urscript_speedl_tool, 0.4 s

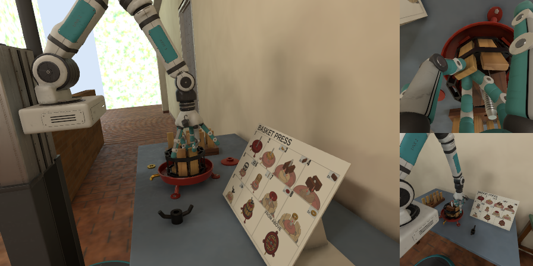R -52 297 907, 3 100 -2, -52 3 85, 13, tips 0 -15 146, 94 -30 144, 8 12 145, -7 12 146, -98 -32 141. Base. Camera 470, -2 26 97, 100 7 0

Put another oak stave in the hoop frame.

speedl(in_tool([0.000, -0.002, -0.030, 0.00, 0.00, 0.00]), a=5)
rq_move(211)
set_thumb([0.000, -0.021, 0.001])
set_index([0.031, -0.011, -0.022])
set_middle([0.011, 0.013, 0.004])
set_ring([-0.013, 0.013, 0.002])
set_little([-0.029, -0.008, -0.023])
set_base([0.000, 0.000, 0.000])
